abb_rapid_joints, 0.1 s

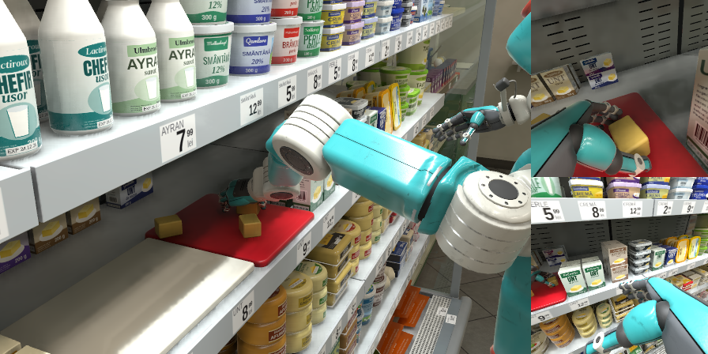R joints 62 46 -37 101 -100 61 -118, 407 -80 150, 0 82 -57, 100 0 -1, 63, tips 10 -8 81, 14 69 82, 3 70 83, -8 70 80, -19 69 68. L joints -66 145 25 73 37 -26 161, 512 268 30, 59 -28 -76, -56 -82 -12, 55, tips 10 1 82, 14 -63 83, 3 -63 82, -8 -63 80, -18 -61 71. Torso joints 590. Camera -401 533 421, 89 -30 -34, -32 -95 0
T_ROB_R: MoveAbsJ [62.5,46.1,-37.5,101.2,-99.5,60.6,-118.2], vmax, fine, tool0;
T_ROB_R: g_MoveTo 63.4;
T_ROB_R: Set_thumb [9.8,-7.6,81.3];
T_ROB_R: Set_index [13.9,69.4,82.1];
T_ROB_R: Set_middle [2.6,69.8,82.7];
T_ROB_R: Set_ring [-8.3,70.1,80.3];
T_ROB_R: Set_little [-18.6,68.6,67.6];
T_ROB_L: MoveAbsJ [-65.8,145.4,25.1,73.4,37.4,-26.0,161.2], vmax, fine, tool0;
T_ROB_L: g_MoveTo 54.6;
T_ROB_L: Set_thumb [10.3,1.3,82.1];
T_ROB_L: Set_index [14.1,-63.5,83.2];
T_ROB_L: Set_middle [3.0,-62.8,82.4];
T_ROB_L: Set_ring [-7.9,-62.8,80.1];
T_ROB_L: Set_little [-18.1,-61.5,71.1];
Set_torso [590.2];

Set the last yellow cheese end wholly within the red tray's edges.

T_ROB_L: MoveAbsJ [-63.4,145.8,23.8,74.1,40.2,-25.6,159.3], vmax, fine, tool0;
T_ROB_L: g_MoveTo 54.7;
T_ROB_L: Set_thumb [10.2,1.3,82.1];
T_ROB_L: Set_index [14.1,-62.7,83.1];
T_ROB_L: Set_middle [3.1,-62.4,82.2];
T_ROB_L: Set_ring [-7.8,-62.5,79.9];
T_ROB_L: Set_little [-18.6,-63.4,69.8];
